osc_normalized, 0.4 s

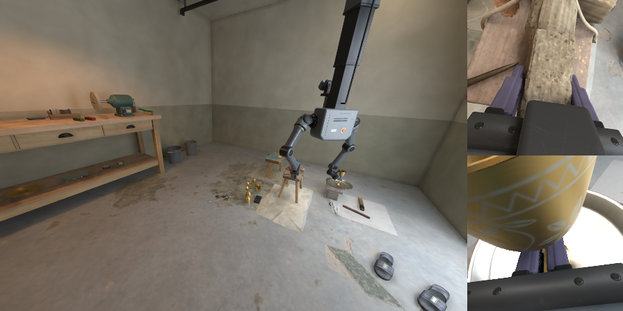R 202 -505 215, 5 -84 -54, -100 -4 -3, 11. L 199 139 335, 60 -41 -69, -57 -82 0, 58. Base. Camera -1270 1116 1156, 92 -16 -36, -16 -99 3

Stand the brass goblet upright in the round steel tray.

[0.000, -0.003, -0.023, 0.000, 0.000, 0.000, 0.99, -0.001, 0.002, 0.001, 0.000, -0.005, 0.003, -0.02, 0.000, 0.000, 0.000]
